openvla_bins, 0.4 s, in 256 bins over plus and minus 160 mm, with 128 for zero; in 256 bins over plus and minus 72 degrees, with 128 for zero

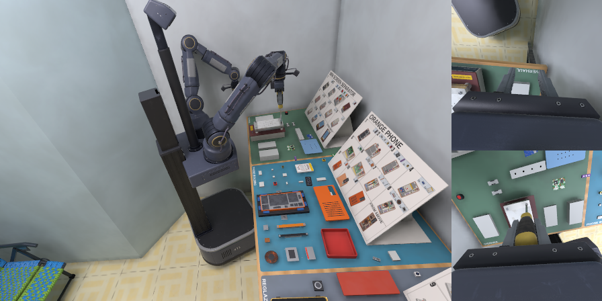R 298 -273 1217, 19 80 57, -18 60 -78, 29. L 95 -298 1507, 19 80 57, 4 -59 81, 44. Base. Camera 766, -19 -80 -57

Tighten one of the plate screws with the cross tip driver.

128 130 130 140 179 164 0 128 128 128 128 128 128 103 128 128 128
